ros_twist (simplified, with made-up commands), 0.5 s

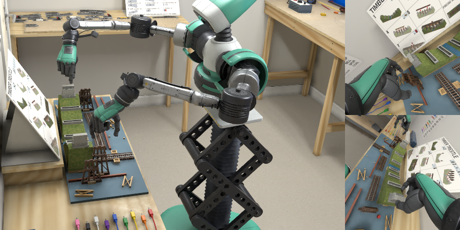R 612 -207 191, 0 -2 -100, 27 96 -1, 20, tips 15 22 124, 15 72 125, 7 43 74, -10 40 66, -22 39 59. L 553 264 179, 0 -1 -100, -100 0 0, 40, tips 15 -9 124, 15 -85 125, 6 -44 74, -10 -41 65, -21 -39 60. Base. Camera 777 1657 981, -28 -84 -46, -96 29 6

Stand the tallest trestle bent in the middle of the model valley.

right_twist: {linear: {x: -0.096, y: -0.016, z: 0.040}, angular: {x: 0.01, y: 0.00, z: -1.15}}
right_gripper: {position: 0.020}
right_thumb: {thumb_x: 0.000, thumb_y: 0.000, thumb_z: 0.000}
right_index: {index_x: 0.000, index_y: 0.000, index_z: 0.000}
right_middle: {middle_x: 0.000, middle_y: 0.000, middle_z: 0.000}
right_ring: {ring_x: 0.000, ring_y: 0.000, ring_z: 0.000}
right_little: {little_x: 0.000, little_y: 0.000, little_z: 0.000}
left_twist: {linear: {x: 0.028, y: -0.007, z: -0.043}, angular: {x: 0.00, y: 0.00, z: 0.00}}
left_gripper: {position: 0.040}
left_thumb: {thumb_x: 0.000, thumb_y: 0.000, thumb_z: 0.000}
left_index: {index_x: 0.000, index_y: 0.000, index_z: 0.000}
left_middle: {middle_x: 0.000, middle_y: 0.000, middle_z: 0.000}
left_ring: {ring_x: 0.000, ring_y: 0.000, ring_z: 0.000}
left_little: {little_x: 0.000, little_y: 0.000, little_z: 0.000}
cmd_vel: {linear: {x: 0.000, y: -0.001}, angular: {z: -0.001}}
